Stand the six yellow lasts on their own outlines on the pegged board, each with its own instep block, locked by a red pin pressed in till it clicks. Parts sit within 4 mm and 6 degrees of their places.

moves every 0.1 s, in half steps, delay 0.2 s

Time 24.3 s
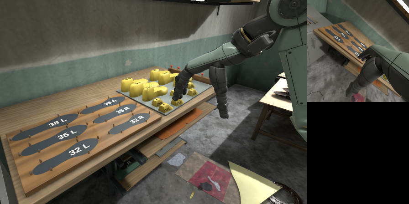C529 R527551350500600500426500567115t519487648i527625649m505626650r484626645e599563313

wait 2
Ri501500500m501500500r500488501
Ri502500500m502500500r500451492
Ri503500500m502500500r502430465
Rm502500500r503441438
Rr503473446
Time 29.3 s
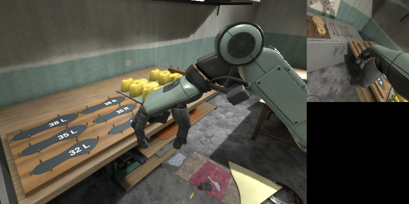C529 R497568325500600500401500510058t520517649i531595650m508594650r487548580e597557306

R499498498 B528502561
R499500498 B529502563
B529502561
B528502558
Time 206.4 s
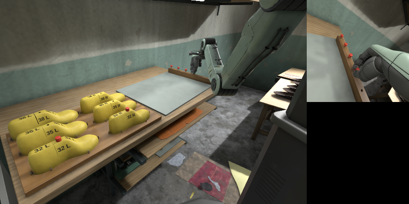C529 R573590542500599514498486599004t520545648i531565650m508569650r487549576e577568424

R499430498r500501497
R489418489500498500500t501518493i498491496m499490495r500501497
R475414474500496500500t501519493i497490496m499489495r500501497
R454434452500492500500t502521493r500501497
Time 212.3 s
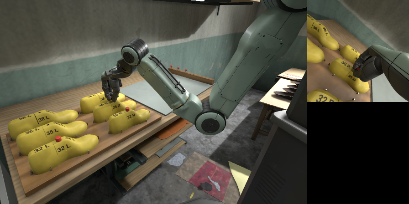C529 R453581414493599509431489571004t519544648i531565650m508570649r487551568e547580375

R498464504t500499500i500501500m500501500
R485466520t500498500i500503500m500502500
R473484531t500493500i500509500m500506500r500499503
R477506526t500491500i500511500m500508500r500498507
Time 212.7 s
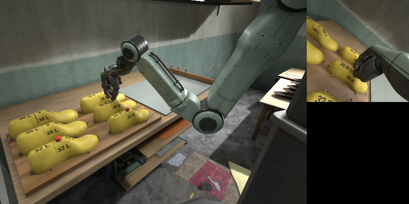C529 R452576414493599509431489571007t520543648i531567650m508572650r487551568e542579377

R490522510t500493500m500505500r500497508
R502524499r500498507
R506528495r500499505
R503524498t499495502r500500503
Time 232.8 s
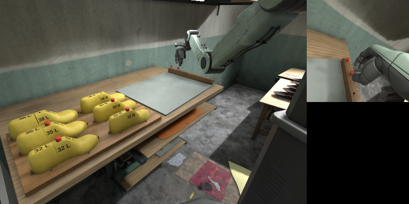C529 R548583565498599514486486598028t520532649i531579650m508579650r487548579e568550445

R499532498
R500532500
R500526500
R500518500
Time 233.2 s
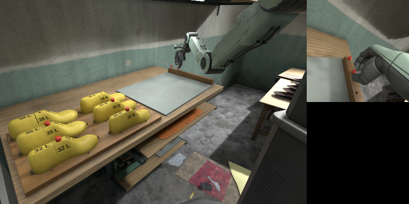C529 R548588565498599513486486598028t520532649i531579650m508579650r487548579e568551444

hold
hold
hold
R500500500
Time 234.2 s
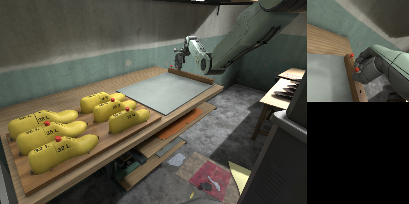C529 R548592565498599514486486598019t520536649i531575650m508575650r487548579e568551443

Rt500504500i500495500m500495500
Rt500504500i500495500m500495500
Rt500504500i500495500m500498500
Rt500504499i500498499m500498499
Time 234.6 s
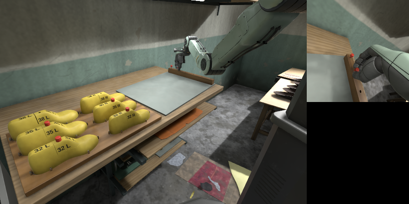C529 R548592565498599514486486598009t520541649i531569650m508569650r487548579e568551443

Rt501513495i499495497m499494496r500501498
Rt502522492i498491496m499490495r500500496
R500496500t501517494i498493497m499492496
R500478500t501515495i498493498r500500497
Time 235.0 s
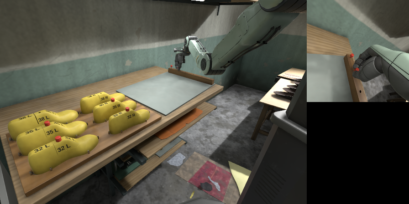C529 R548592565498599514486486598005t520543648i531567649m508568649r487549578e568551443

R500458500r500500497
R500442500r500500497
R498430497r500501497
R489418489500498500500t501516494i498492496m500491496r500501497
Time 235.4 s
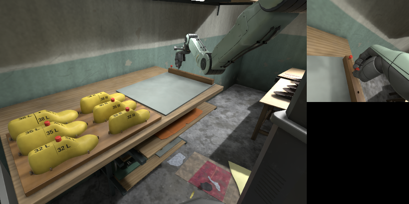C529 R548586565498599514486486598004t520544648i531567650m507568649r487548574e568550445

R476414473500496500500r500501497
R458434449500494500500t501519493i498491496r500501497
R440460430498490501500t501521492i498490496m500489495
R430484420497488500500t501522492i498489496r500501498
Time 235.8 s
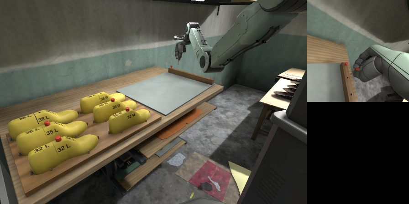C529 R544568561498599515485485598004t520544648i530567649m507568649r487550570e565550444

R429496419497488500500r500502499
R429504416497488500500
R428502414497488500500
R426502416497488500500
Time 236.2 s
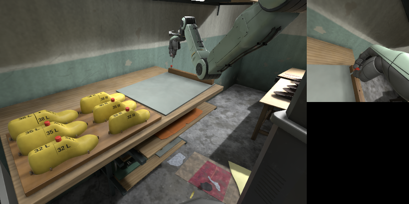C529 R529564543496599514477485596004t520545648i531567649m508568649r487552568e560558435

R427502417498488501500
R429502416498488501500
R429502416497488500500
R427502417497488500500
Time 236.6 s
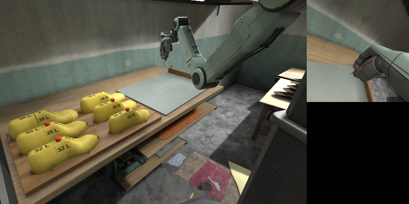C529 R513564525495599514468485594004t520545648i531567649m508568649r487552568e554565425

R426502416497488500500
R427502417498488501500
R429502416498488501500
R429500416499488498500
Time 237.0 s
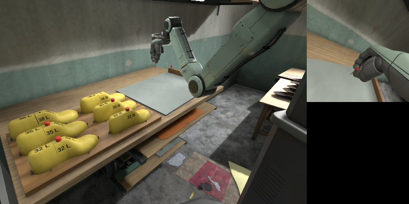C529 R498565507494599513460486591004t520545648i531567649m508568649r487552568e549569416

R429500416499488498500
R429500419498488501500
R429502416498488501500
R430502418498488501500
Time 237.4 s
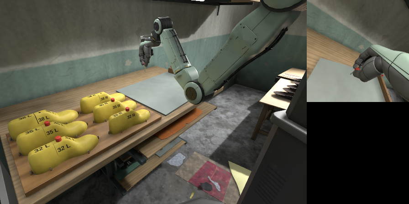C529 R482565488493599513453485587004t520545648i531567649m508568649r487552568e543571407

R429500419498486501500
R429500419499488498500
R430500418499488498500
R430500418498488501500
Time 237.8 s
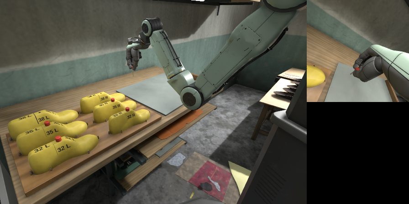C529 R466565470492599512445486582004t520545648i531567649m508568649r487552568e538572400

R430500418498488501500
R430498418498488501500
R431500419498488501500
R435504424500490500500
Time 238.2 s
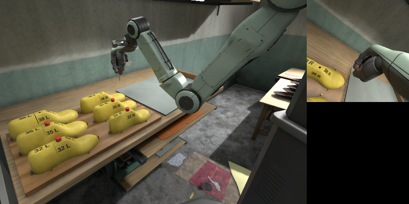C529 R451565452491599511438486577004t520545648i531567649m508568649r487552568e531571393

R442508433500490500500
R459510451498492501500
R475514471
R489512489500498503500
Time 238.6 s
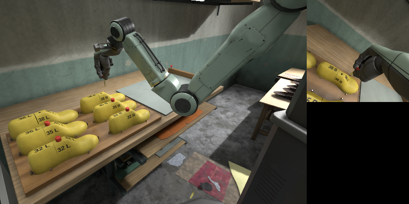C529 R437566436491599510432486572004t520545648i531567649m508568649r487552568e526570387

R496508495
hold
hold
hold
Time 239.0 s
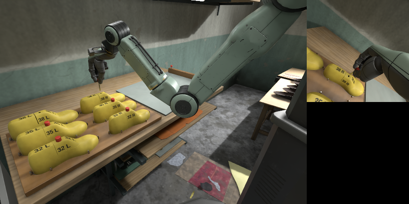C529 R434568433490599510431486571004t520545648i531567649m508568649r487552568e527570386

hold
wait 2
R501504502499500496500t500521492m499488494
R500508503497500492500
R498512501495500491500
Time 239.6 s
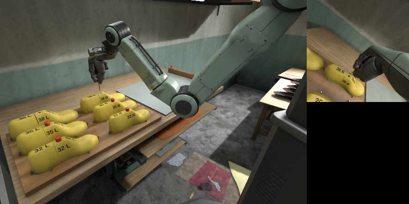C529 R435569433491599510431487571004t520545648i531567649m508568649r487552568e527570386

R498514501497500492500
R500516500
R500518500
R500524500
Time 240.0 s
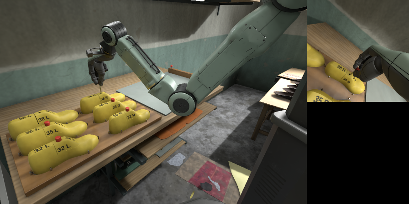C529 R434572433496600507430492571003t519545648i531566649m507568649r487552568e525569387

R498526501
R498526501
R500528500
R502528499
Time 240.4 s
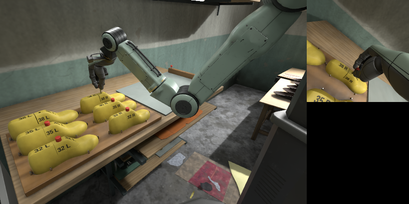C529 R434577433496600507430492571003t519545648i531566649m507568649r487552568e528571386

R502524499
R500512500
R501512502
hold
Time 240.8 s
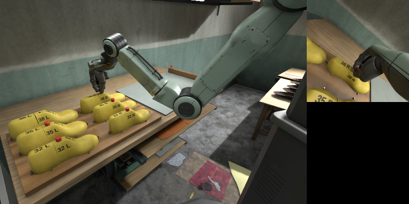C529 R434581433495600508430491571003t519545648i531566649m507568649r487552568e530572385

hold
R500504500t500516494i498493497m500491496
R500500500t500505498i499497499m500497499
Rt500499500i500501500m500501500
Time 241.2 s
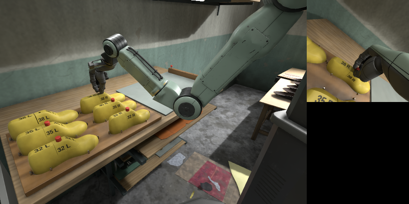C529 R434581433495600507430491571003t519545648i530566649m507568649r487552568e530572385

R501498502
R501482502i500501500m500501500
R498464504t500499500i500501500m500501500
R484466518t500498500i500502500m500503500
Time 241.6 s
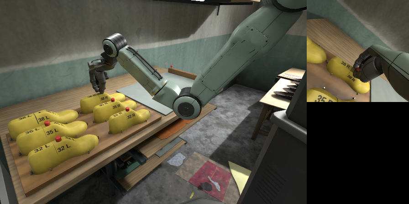C529 R434580433496600507430492571007t519543648i531568649m507570650r487552568e529571386

R473486531t500493500i500508500m500507500r500498503
R479506524t500492500i500509500m501508500r500497507
R491522512r500497508
R502526499t500496501i500504501r500499507
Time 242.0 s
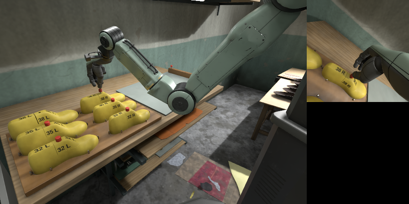C529 R430576438496600507430492571019t520538648i531575649m507576649r487550571e524568389

R506530495t500496501r500500505
Rr500500503
Rt499494502
hold
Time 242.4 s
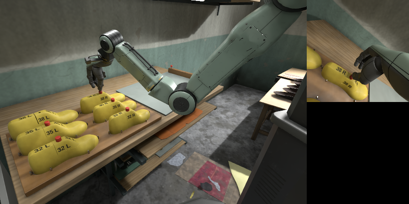C529 R430579438495600507431492571022t520537647i531579650m508578649r487549579e525569388

Rt499493502r500500501
R503514500t499491502i500501500m501501501
R503498500
R508482507t499490502m500501500
R526476533500504500500
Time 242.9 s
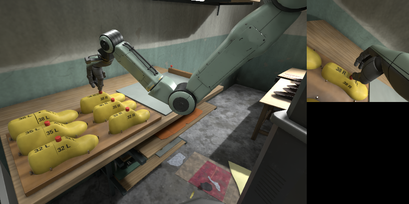C529 R430578438496600507431492571024t520536648i531579650m508579650r487549580e525569389

R548478561501508502500t500502499
R562490579501510502500t501505499
R565498586500510500500
R565500586500510500500
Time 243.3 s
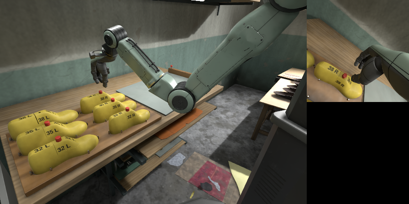C529 R438574447495600508433491574031t519529650i531580650m508580650r487549580e528569393

R563500583503510500500
R564500582503510500500
R566500583500510500500
R565500586500510500500
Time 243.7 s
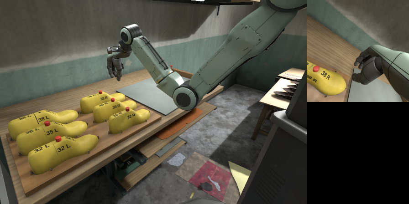C529 R452574466496600508439491579028t520532649i531580650m508580650r487549580e534570400

R564500585503510500500
R564500585503510500500
R564500585501512502500
R564498585503512500500
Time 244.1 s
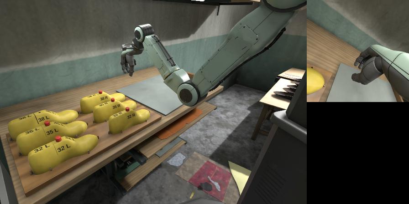C529 R466574485496600509445490583028t520532649i531580650m508580650r487549580e539569408

R564500585503510500500
R564500585503510500500
R566500583500510500500
R564500582500510500500
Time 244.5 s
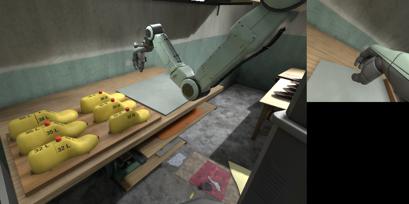C529 R480574504496599510452489587028t520532649i531580650m508580650r487549580e544567416

R564498585503512500500
R564500585503512500500
R566500583503510500500
R564500585503510500500
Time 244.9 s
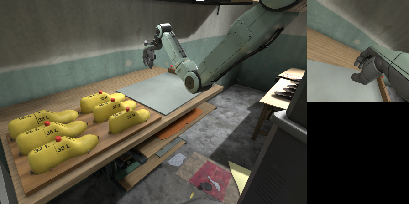C529 R495574522497599510459489591028t520532649i531580650m508580650r487549580e548562426

R563498583503510500500
R563498583503510500500
R564500585503510500500
R564500585504512502500
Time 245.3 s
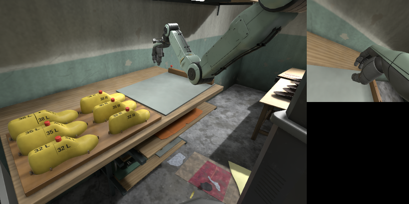C529 R509574541497599511466489593028t520532649i531580650m508580650r487549580e553555436

R564500585504512502500
R563504583503510500500
R561510581503510500500
R555520574503510500500
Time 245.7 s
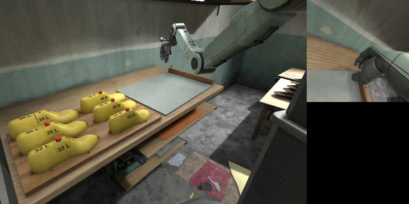C529 R523574560497599512474488596028t520532649i531580650m508580650r487549580e558545447

R547526563503508500500
R529530541
R513528520503502500500
R502520506503502500500
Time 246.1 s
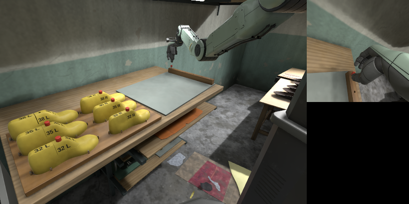C529 R535579575498599512480488597028t520532649i531580650m508580650r487549580e562534455

R498508501
hold
hold
hold
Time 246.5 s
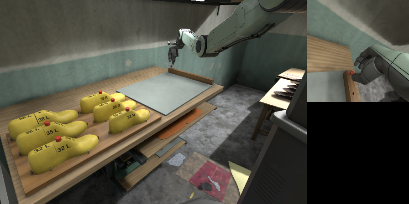C529 R536583577498599513481486597028t520532649i531580650m508580650r487549580e562534456

hold
R500500500
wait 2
R500512500
R499524498
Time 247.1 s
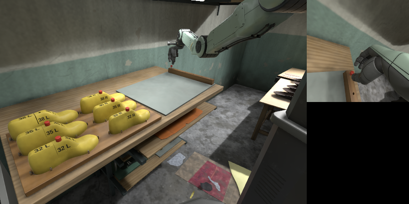C529 R536583577498599514481486597028t520532649i531580650m508580650r487549580e562534456

R499532498
R498532501
R500526500
R500518500
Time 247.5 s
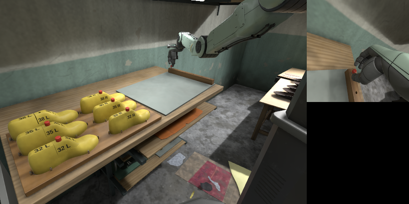C529 R536589577498599513481486597028t520532649i531580650m508580650r487549580e562533456

R500510500
hold
hold
Rt500503500i500497500m500498500
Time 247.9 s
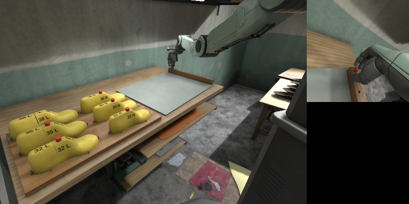C529 R536592577498599514481486597028t520532649i531580650m508580650r487549580e562533456

Rt500506500i500494500m500495500
Rt500506500i500494500
Rt500506500i500494500m500495500
Rt500506500i500494500m500495500
Rt500506500i500494500m500495500
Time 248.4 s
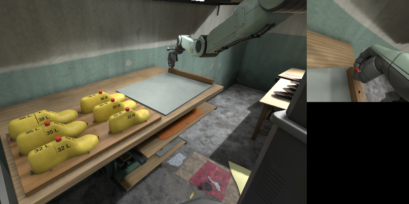C529 R536592577498599514481486597016t520539649i531573650m508574650r487549580e562533456

Rt500506500i500494500m500495500
Rt500501499i500498499m500495500
Rt501510496i499495498m500496498r500500499
Rt502520492i498491496m500493495r500500496
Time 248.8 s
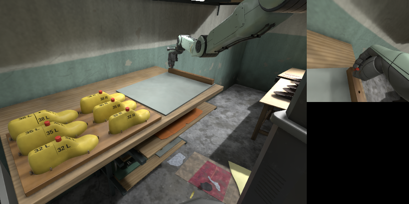C529 R536592577498599514481486597007t520542650i531568651m508570651r487549580e562533456

R500496500t502524491i498490496m499492495
R500478500t501518494i498492497m499493497r500500496
R500458500i498492497r500500497
R500442500t502517494m500491496r500500497
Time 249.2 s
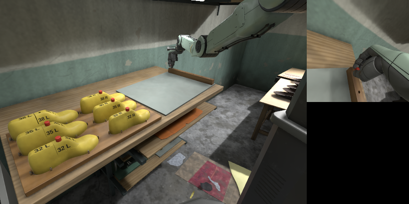C529 R535590577498599514481486597004t520545648i531567650m507570649r487549576e562534456

R499430496i498491497r500500497
R488416484t502519493m500490495r500501497
R474412467500498500500t502521492i498489496m500489495r500501497
R457438445500494500500t503523491m500488494r500501497
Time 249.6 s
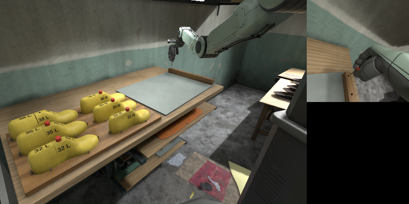C529 R535575575497599514481486597004t520545648i531567650m508570649r487549572e561535455

R440468427497492500500r500501497
R430488415497492500500
R422496404497492500500r500502499
R417502395497490500500
